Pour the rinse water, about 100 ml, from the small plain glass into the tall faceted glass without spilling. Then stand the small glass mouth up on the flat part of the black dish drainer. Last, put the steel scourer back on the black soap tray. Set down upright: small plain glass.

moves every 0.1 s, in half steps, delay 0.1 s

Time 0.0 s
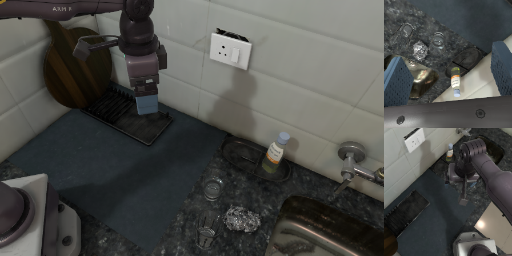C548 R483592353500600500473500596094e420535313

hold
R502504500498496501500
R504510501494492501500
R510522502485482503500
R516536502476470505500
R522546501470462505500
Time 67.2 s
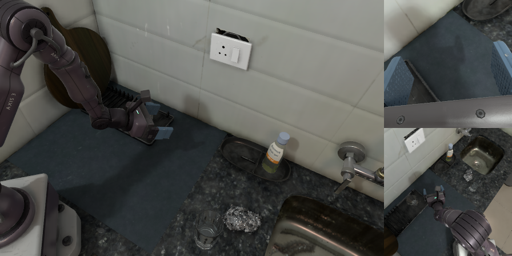C548 R493646383581546536540500409094e439553347

R585508422488522532500
R583510421490524533500
R581512419490524535500
R581516419492522535500
R579518420493522535500
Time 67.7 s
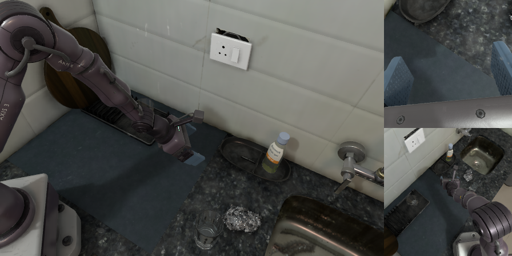C548 R517649361568572513520500402094e445550337

R577518420496522534500
R578518424499520531500e538556538
R578520422499520529500e558562514
R579526420499516522500
R580530423499512512500
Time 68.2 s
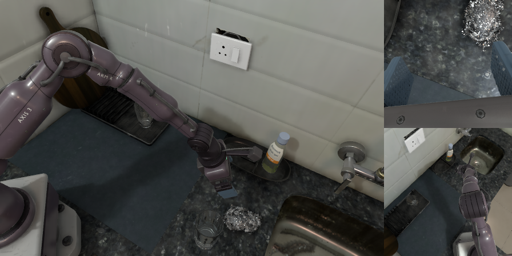C548 R539654339545589500500500400094e456563344

R576534434501506506500
R564538450500502502500
R547536466
R529528484
R515518496
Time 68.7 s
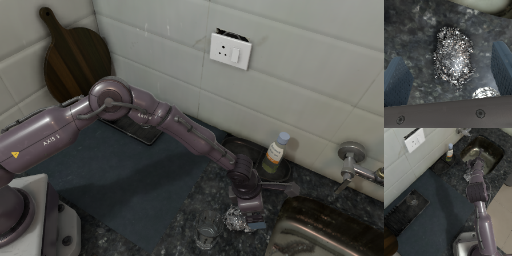C548 R556663324540592498496500400094e472580336

hold
hold
hold
hold
hold
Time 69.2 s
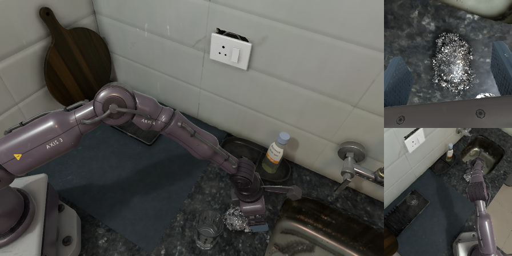C548 R557665324541591498496500400094e473583335

R498510501
R498520501
R496534499
R494546499
R492554500
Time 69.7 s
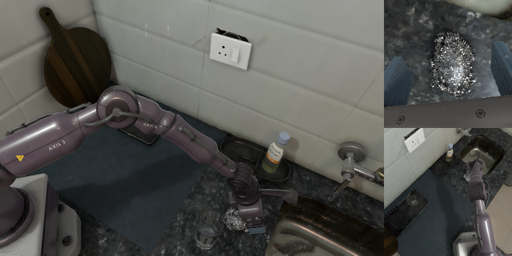C548 R557670324541591498496500400094e474585335

R494556501
R496546499
R496536501
R498526501
R500514500
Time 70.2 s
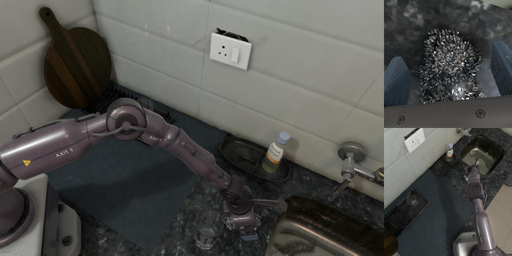C548 R555683324541591498496500400094e477592335

R500506500
R500502500
hold
R500500500500500500497
hold
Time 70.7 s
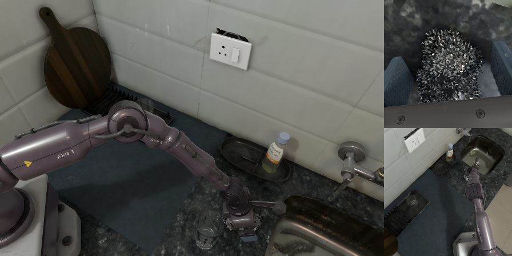C548 R555684324541591498496500400094e477593335

R500500500500500500497
hold
R500500500500500500497
hold
R500500500500500500497
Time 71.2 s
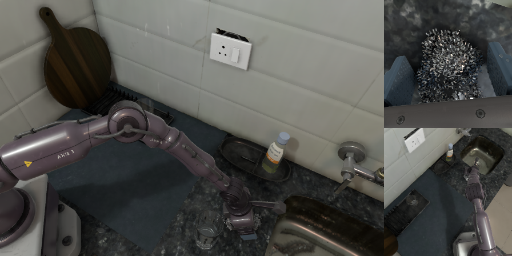C548 R555685324541591498496500400085e477593335

hold
R500500500500500500497
hold
R500500500500500500497
hold
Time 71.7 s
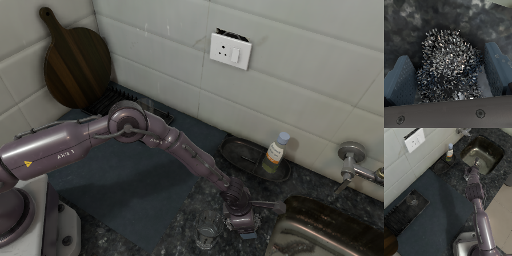C548 R555685324541591498496500400076e477593335

R500498500500500500497
hold
R500500500500500500497
hold
R500500500500500500497
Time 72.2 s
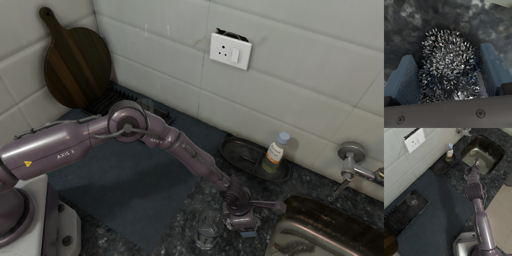C548 R555684324541591498496500400070e477593335

hold
R500500500500500500497
hold
R500500500500500500497
hold
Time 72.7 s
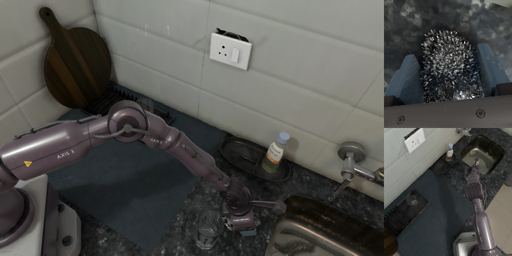C548 R555684324541591498496500400062e477593335

R500500500500500500497
hold
R500500500500500500497
hold
R500500500500500500497
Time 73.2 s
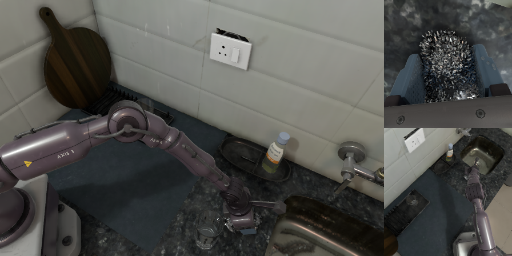C548 R555684324541591498496500400056e477593335

hold
R500500500500500500497
hold
R500500500500500500497
hold
